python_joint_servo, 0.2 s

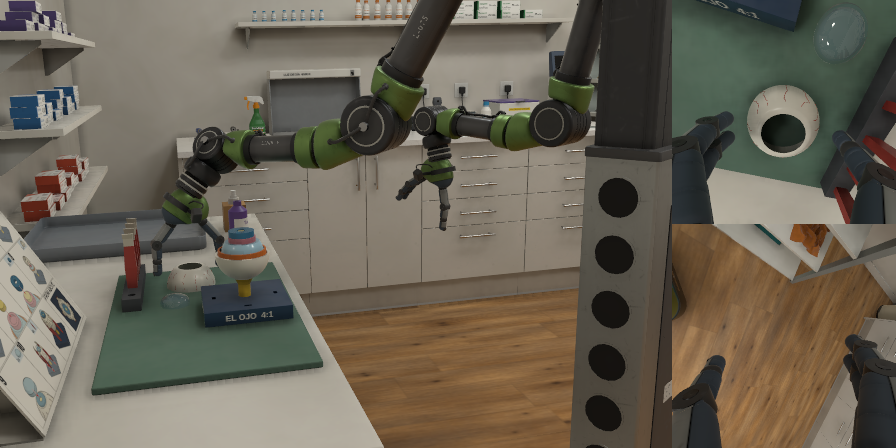R joints 0 7 88 0 -110 0, 538 -221 59, 42 0 -91, 91 0 42, 126, tips 0 -75 146, 12 74 147, -12 74 147. L joints 19 22 65 -33 -62 -122, 595 456 55, 0 1 -100, 38 93 0, 108, tips 0 63 146, 12 -62 147, -12 -62 147. Torso joints 789. Base. Camera -560 1181 448, 69 -68 -23, -71 -71 -2
right.servo_j([0.004, 0.116, 1.534, 0.001, -1.913, -0.004])
right.gripper.move(0.126)
right.move_thumb(0.000, -0.075, 0.146)
right.move_index(0.012, 0.074, 0.147)
right.move_middle(-0.012, 0.074, 0.147)
left.servo_j([0.334, 0.381, 1.131, -0.585, -1.083, -2.125])
left.gripper.move(0.108)
left.move_thumb(0.000, 0.063, 0.146)
left.move_index(0.012, -0.062, 0.147)
left.move_middle(-0.012, -0.062, 0.147)
torso.move(0.789)
base.move(0.000, 0.000, 0.000)

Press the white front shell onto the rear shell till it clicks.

left.servo_j([0.337, 0.390, 1.058, -0.600, -1.022, -2.084])
